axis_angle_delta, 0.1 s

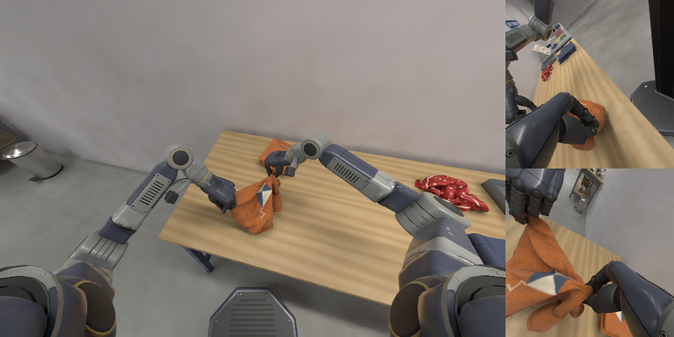R 534 -81 1005, 0 0 -100, 56 83 0, 0, tips 14 39 125, 25 49 125, 6 49 125, -10 43 56, -22 42 51. L 392 97 1002, -1 1 -100, 26 96 0, 0, tips 13 -39 125, 24 -47 125, 6 -52 126, -10 -43 56, -22 -42 51. Base. Head 0 49. Camera 112 0 1534, 66 0 -75, 0 -100 0

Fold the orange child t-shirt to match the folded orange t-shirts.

right position: -0.5 -1.4 2.8; rotation: 0.00 0.01 -1.00 7.5; thumb: 0.6 4.4 -2.6; index: -0.8 -2.0 -1.1; middle: -0.2 -1.9 -1.3; ring: 0.0 0.0 0.0; little: 0.1 -0.1 0.0
left position: 1.7 0.3 2.6; rotation: 0.01 0.04 1.00 1.5; thumb: 0.7 -4.4 -2.6; index: -0.8 2.0 -1.0; middle: -0.2 2.1 -1.3; ring: 0.0 0.0 0.0; little: 0.1 0.1 0.0
base: 0.0 0.0 0.0
head: 0.2 0.0
